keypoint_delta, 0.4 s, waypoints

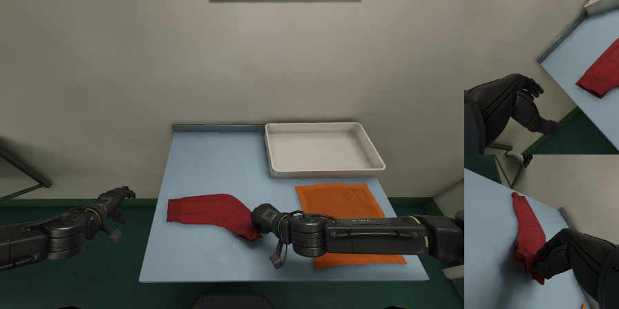R 76 605 208, -5 100 6, -65 -8 75, 0, tips 12 28 105, 18 42 105, 2 40 106, -11 38 102, -23 70 92. L -308 572 250, 2 98 17, -7 17 -98, 60, tips 13 -3 104, 18 -76 105, 3 -76 105, -11 -75 103, -22 -75 92. Base. Head 0 52. Camera 674, 0 78 62, 100 0 0

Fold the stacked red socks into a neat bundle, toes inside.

R493489507499499503504500496t502516495i499491497m502495497r500500501l500500500 L500500500501500495501499504t500500500i500500500m500500500r500500500l499497499 B500500500 E499500
